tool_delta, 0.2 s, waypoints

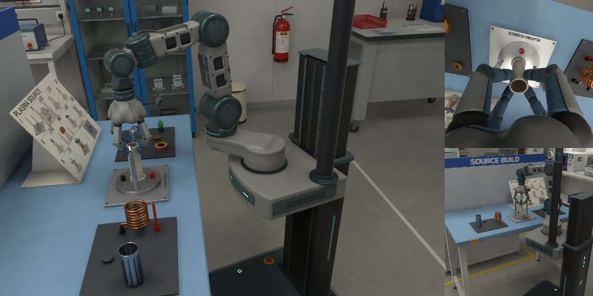R -291 527 1000, 0 100 0, -43 0 -90, 33, tips 0 -26 156, 25 0 157, 0 26 157, -26 0 157. Base. Camera 1552, -1 47 88, 100 3 0

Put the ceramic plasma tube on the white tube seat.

R500500502500500500494t500500499i499500499m500498499r502500499 B500500500
